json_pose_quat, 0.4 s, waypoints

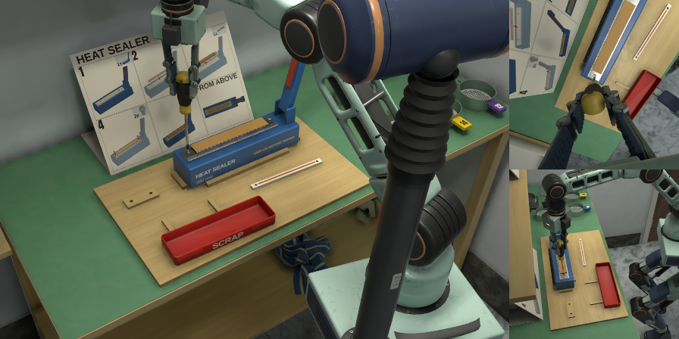R 566 272 1026, -1 0 -100, -56 -83 1, 31. Camera -561 508 1806, 70 -25 -66, -32 -95 2
{"arm": {"position": [0.566, 0.272, 1.026], "rotation": [0.003, 0.956, -0.294, -0.002], "gripper": 0.031}}

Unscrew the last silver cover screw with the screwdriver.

{"arm": {"position": [0.564, 0.269, 1.027], "rotation": [0.002, 0.709, -0.705, 0.004], "gripper": 0.000}}
